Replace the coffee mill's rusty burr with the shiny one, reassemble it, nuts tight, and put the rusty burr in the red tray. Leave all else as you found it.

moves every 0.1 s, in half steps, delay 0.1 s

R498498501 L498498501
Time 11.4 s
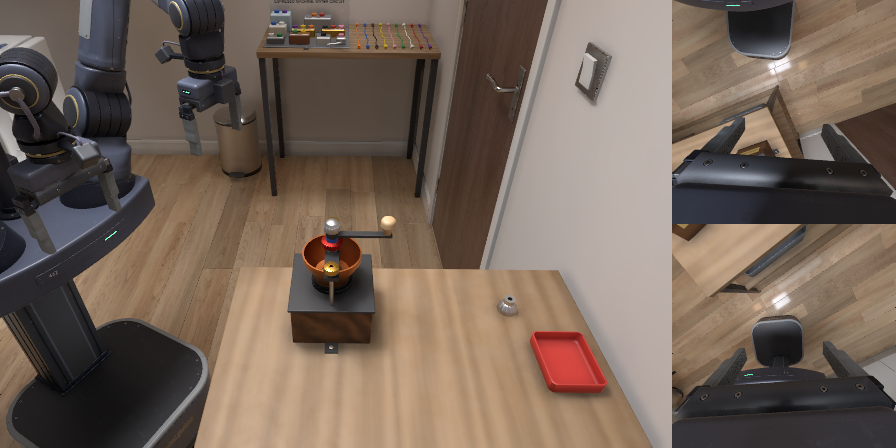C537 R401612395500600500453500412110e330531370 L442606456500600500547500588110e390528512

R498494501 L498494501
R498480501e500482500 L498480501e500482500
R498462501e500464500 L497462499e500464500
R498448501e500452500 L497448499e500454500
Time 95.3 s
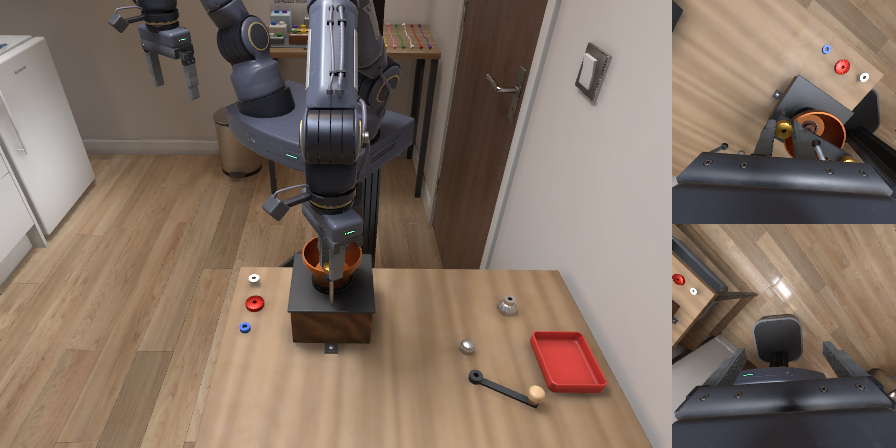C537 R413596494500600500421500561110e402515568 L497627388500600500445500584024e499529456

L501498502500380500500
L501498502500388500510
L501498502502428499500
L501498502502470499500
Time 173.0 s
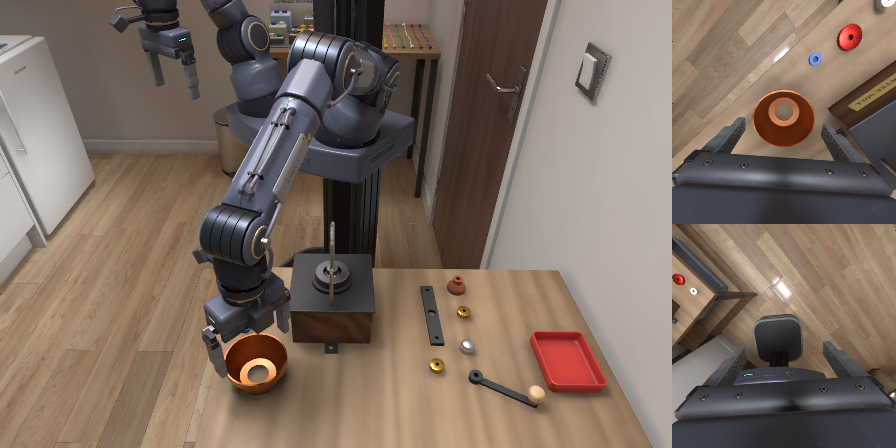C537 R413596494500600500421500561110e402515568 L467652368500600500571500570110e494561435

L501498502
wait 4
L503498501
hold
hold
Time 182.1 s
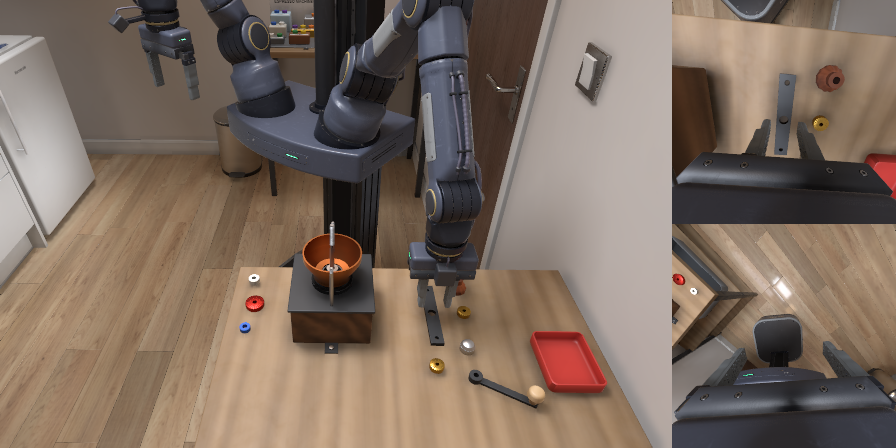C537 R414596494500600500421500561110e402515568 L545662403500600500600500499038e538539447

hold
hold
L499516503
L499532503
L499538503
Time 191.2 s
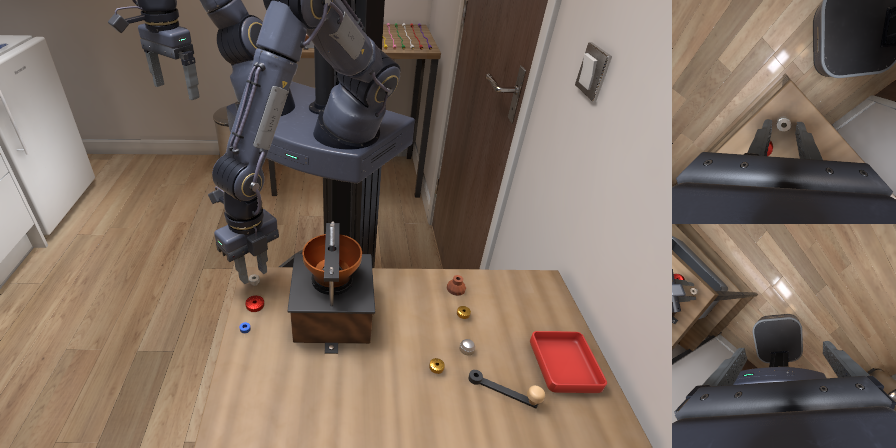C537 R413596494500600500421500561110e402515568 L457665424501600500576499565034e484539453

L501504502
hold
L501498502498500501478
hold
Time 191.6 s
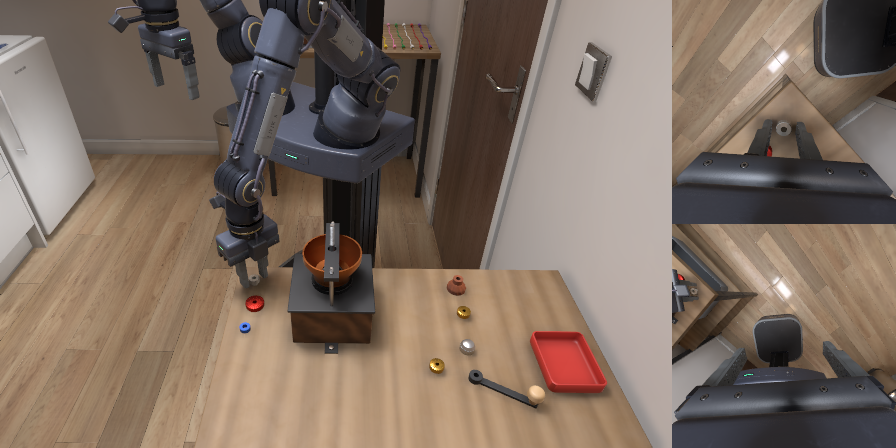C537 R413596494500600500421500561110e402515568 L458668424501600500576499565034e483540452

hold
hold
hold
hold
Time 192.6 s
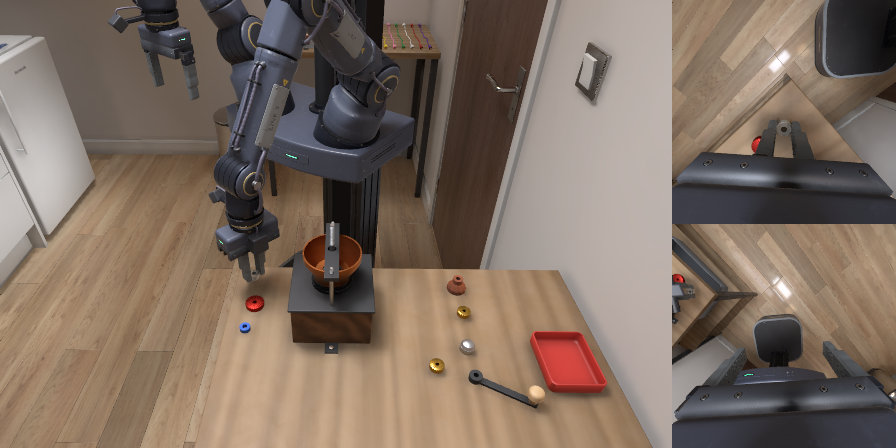C537 R413596494500600500421500561110e402515568 L458664424500600500575500567021e485538453

L532384484500480500500
L547380478500472500500
L560384472502466499500
L567390468502460499500
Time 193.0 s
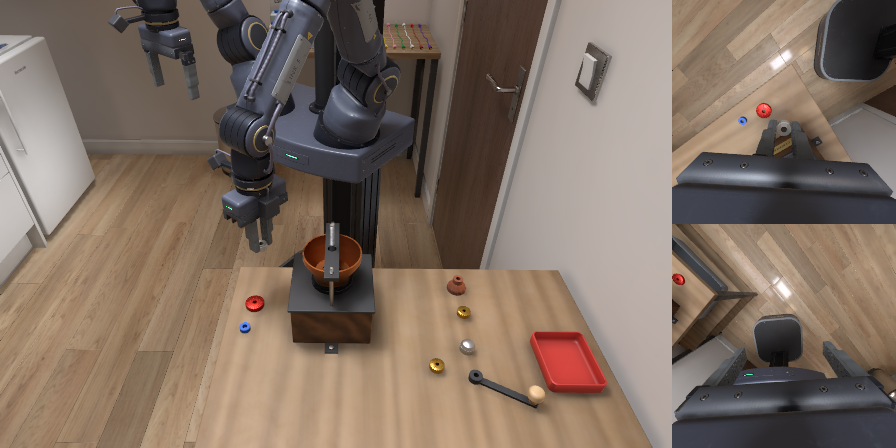C537 R413596494500600500421500561110e402515568 L465639420500600499563501578021e497525462

L574398461500456500500
L581402460500454500500
L586410457500456500500
L586418457500462500500
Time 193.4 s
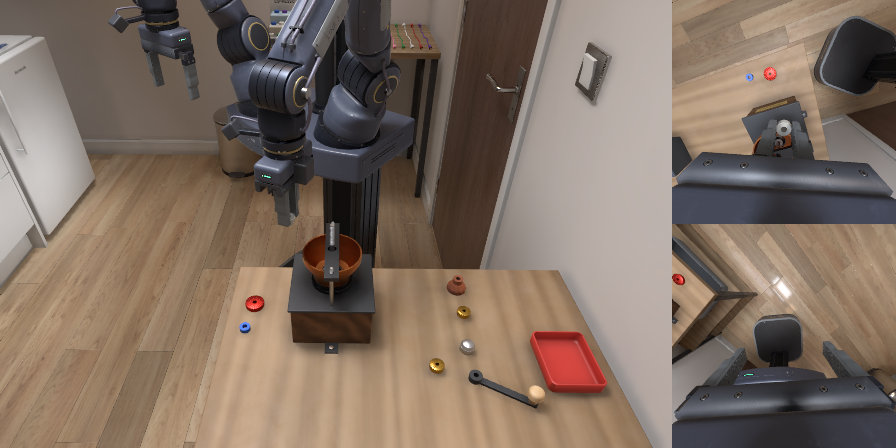C537 R413596494500600500421500561110e402515568 L479620413500600500539500592021e510517470

L575438463499470498500
L561454471499478498500
L542474481499484498500
L524490489500490500500
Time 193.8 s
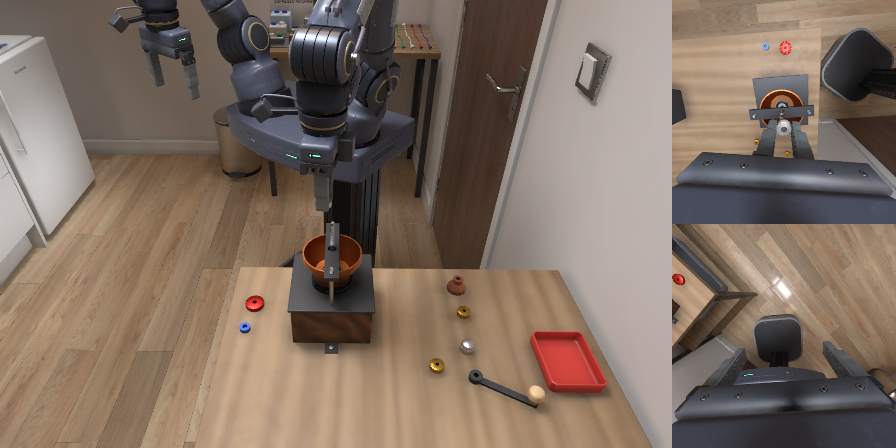C537 R413596494500600500421500561110e402515568 L496606404500600500516500599021e517516473

L511498496
hold
hold
hold
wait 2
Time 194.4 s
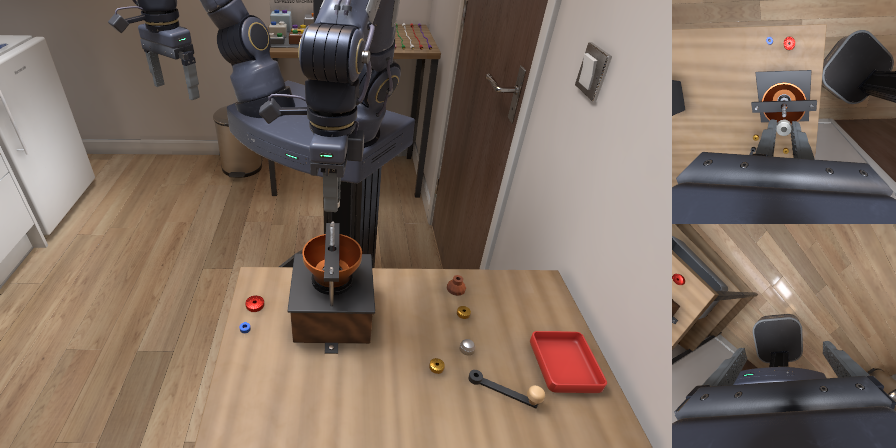C537 R413596494500600500421500561110e402515568 L498606403500600500513500599021e518516472

L499498503
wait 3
L499510503
L499522503
L499536503
L499540503
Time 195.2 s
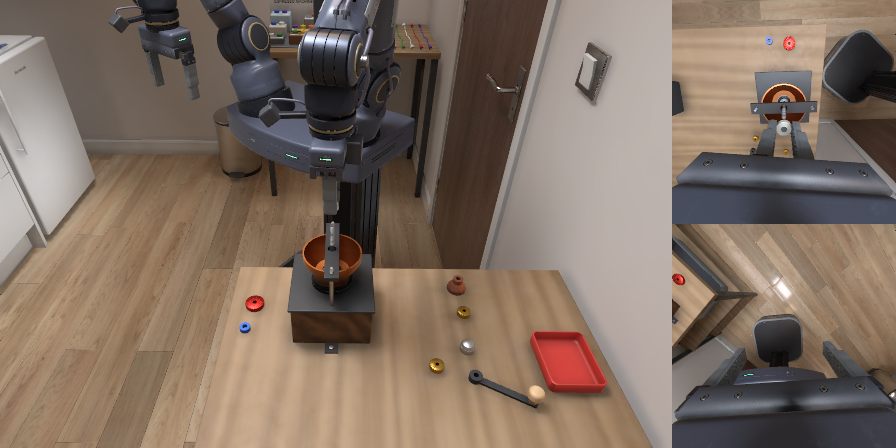C537 R413596494500600500421500561110e402515568 L497608403500600500513500599021e517516471

L499532503
L501520502
L502508503
hold
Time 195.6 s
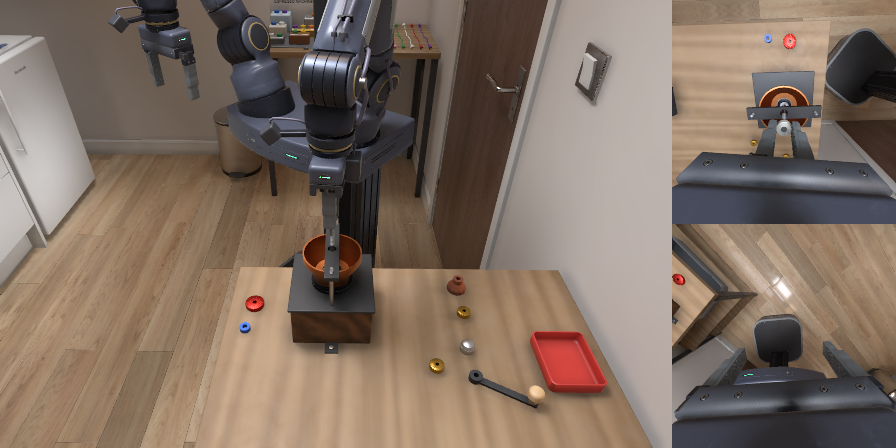C537 R413596494500600500421500561110e402515568 L497615403500600500513500599021e516517469

L501498502
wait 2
L499498503
L499506503500494500500
L499520503500484500500
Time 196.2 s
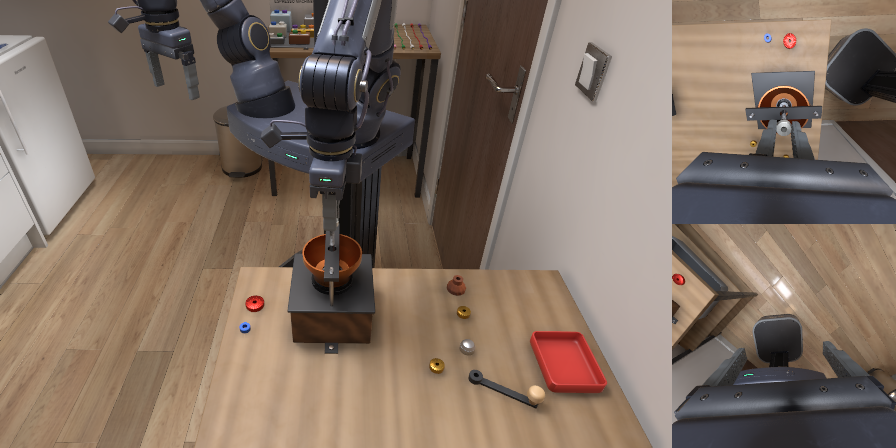C537 R413596494500600500421500561110e402515568 L497615403500600500512500599021e516517469

L501536502500466500500
L501550502500448500500
L501548502500444500500
L499534503500456500500
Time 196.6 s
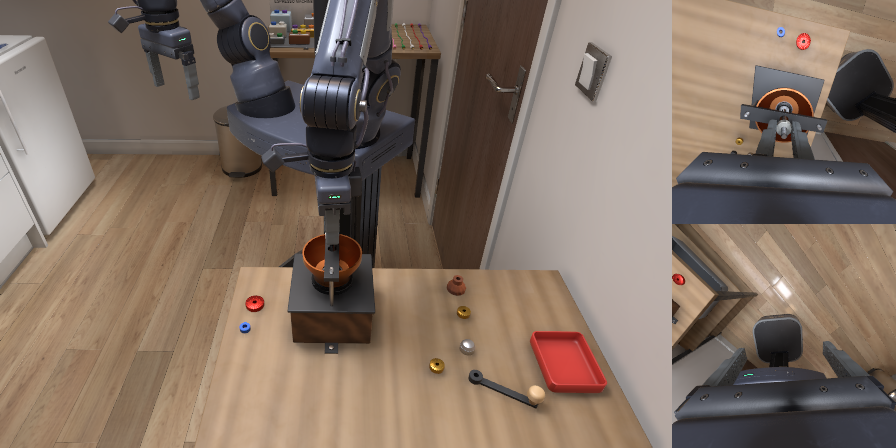C537 R413596494500600500421500561110e402515568 L497624403500600500485500599021e512519466

L501524502500452500500
L501514502500430500500
L501506502499432498500
L499500503499462498500
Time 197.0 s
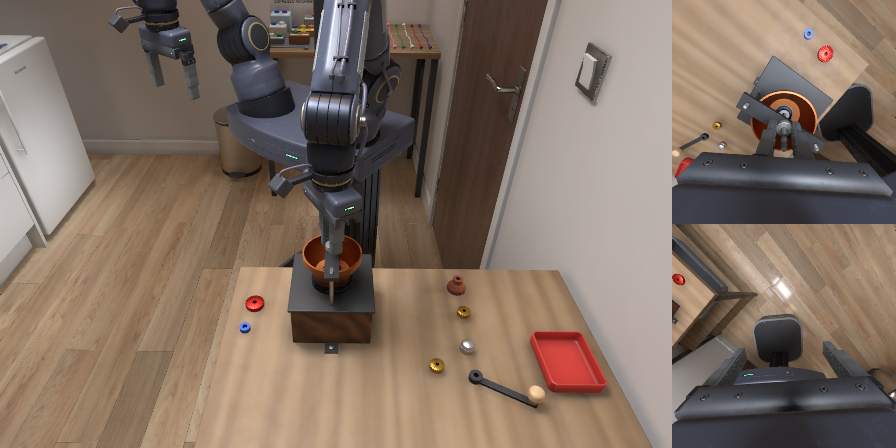C537 R413596494500600500421500561110e402515568 L497628403500600501445500584021e507521464

L499498503500490500500
hold
hold
L499498503498500501513
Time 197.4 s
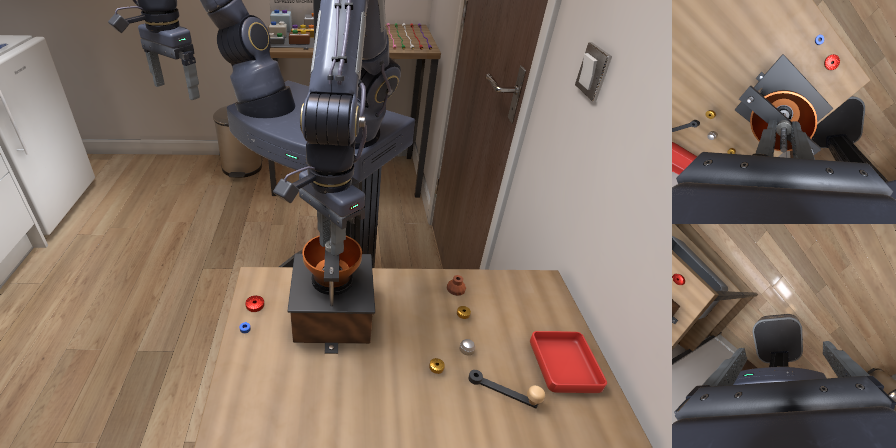C537 R413596494500600500421500561110e402515568 L497628403500600500438500578021e505521464

hold
hold
hold
hold
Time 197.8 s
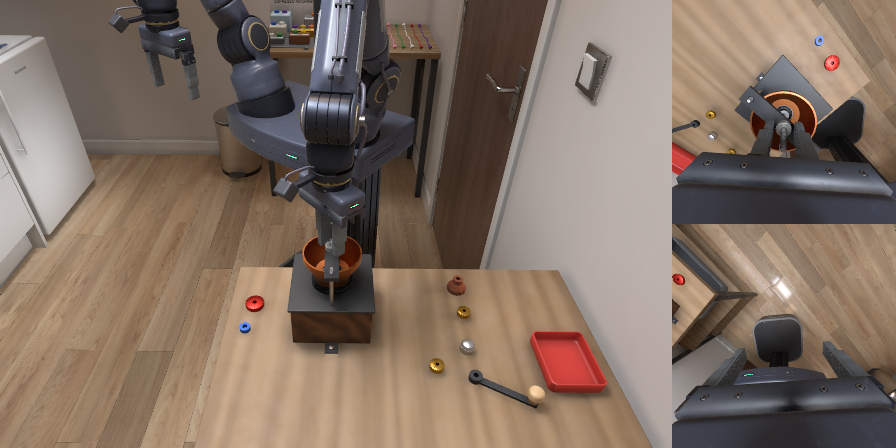C537 R413596494500600500421500561110e402515568 L497628403500600500437500578034e505521464

hold
L504488503
L502472503
L501446502
L501420502500498500500
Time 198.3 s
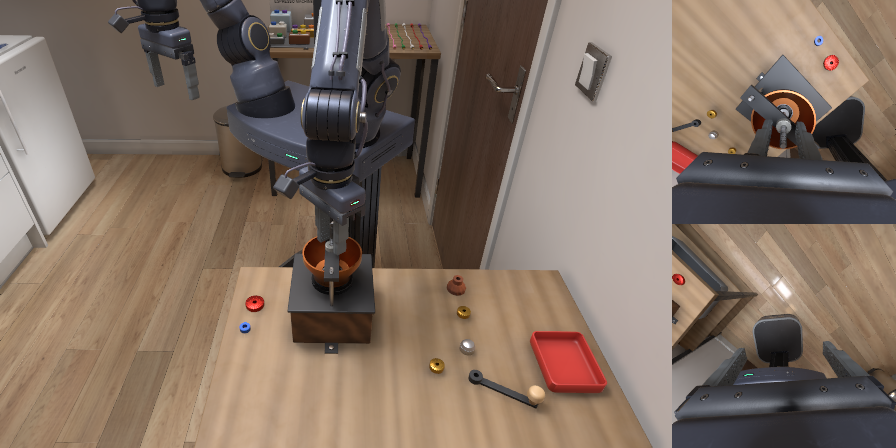C537 R413596494500600500421500561110e402515568 L497626403500600500438500578034e506520466

L510418501500496500503
L526442502502492499500
L557476500502490499500
L594506501500488500500
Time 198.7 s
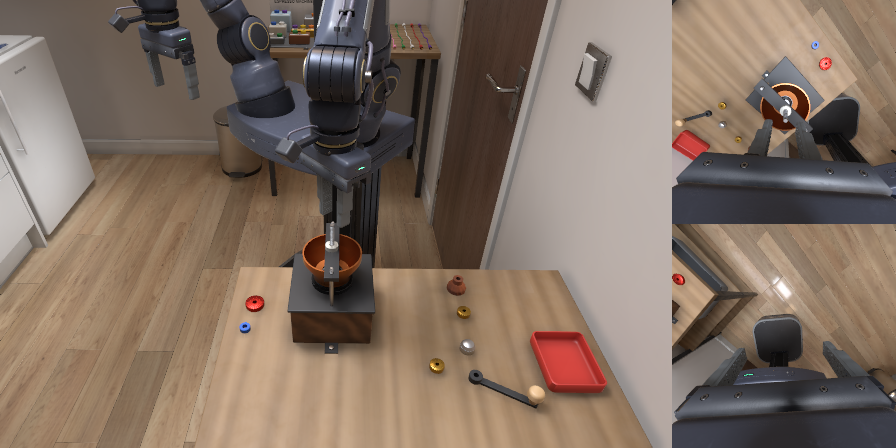C537 R413596494500600500421500561110e402515568 L499613403500600500436500577034e511516472

L620532502500488500500
L629550502500486500500
L624562500500484500500
L622572501500482500500
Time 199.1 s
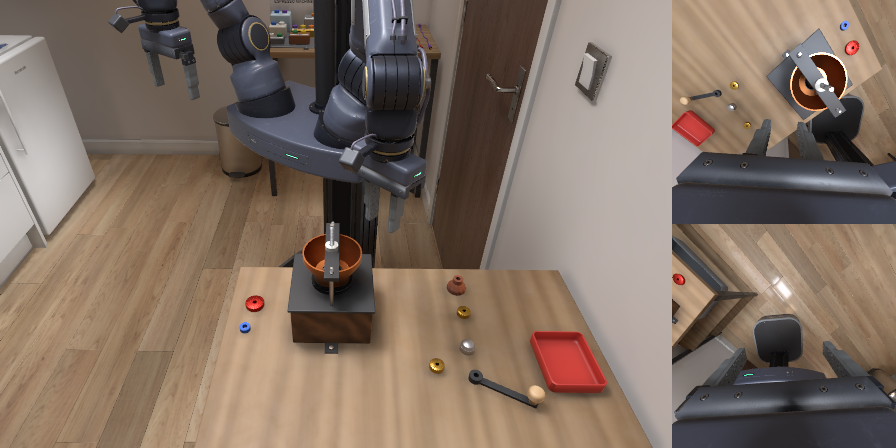C537 R414596494500600500421500561110e402515568 L518615403500600500430500571037e517517470

L615580501499484498500
L608588502499486498500
L594596501497488499500
L583610502498488501500
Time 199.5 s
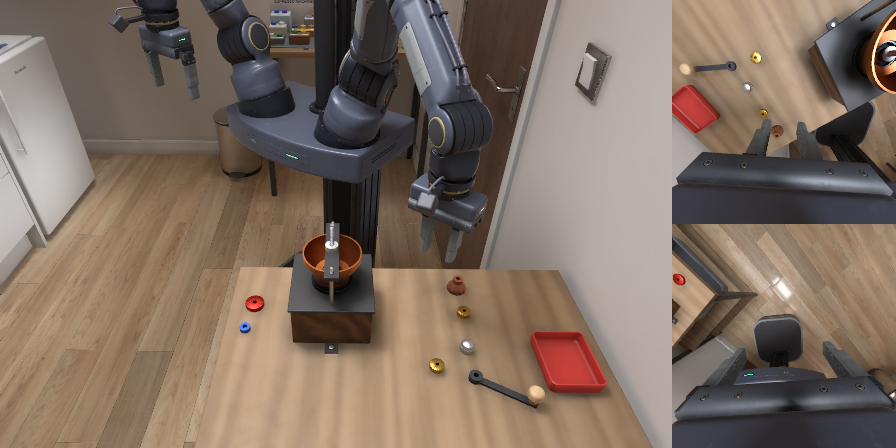C537 R413596494500600500421500561110e402515568 L545633403500600501421500562037e521525458

L563608502500490500500
L540596503499492498500e531560449
L517568502e521542468
L506542503498498501500
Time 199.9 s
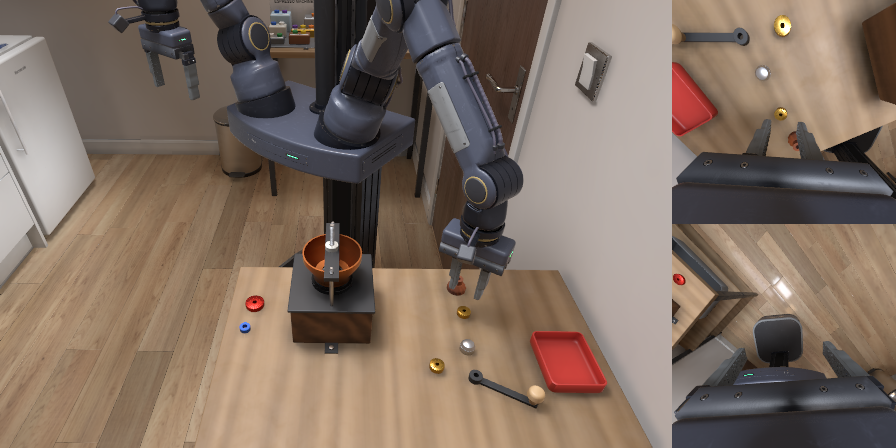C537 R414596493500600500421500561110e402515568 L558653403500600501417499556037e528538445

L501522502500498500500
hold
hold
hold
